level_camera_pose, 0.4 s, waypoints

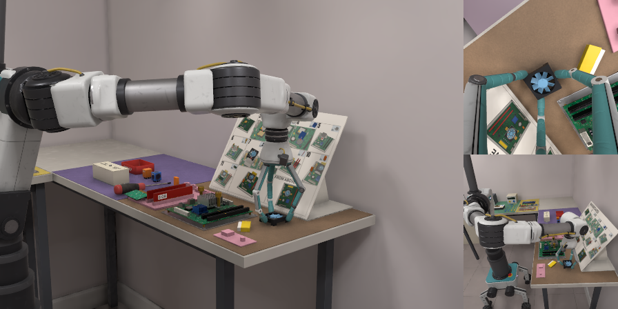R 115 495 1524, 0 100 0, -94 0 35, 58, tips 0 -35 199, 30 18 199, -31 19 199. Base. Camera 510, 0 21 98, 100 0 0
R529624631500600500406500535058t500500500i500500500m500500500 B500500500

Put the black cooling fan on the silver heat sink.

R528611631500600500406500535043t500515497i481489495m521486494
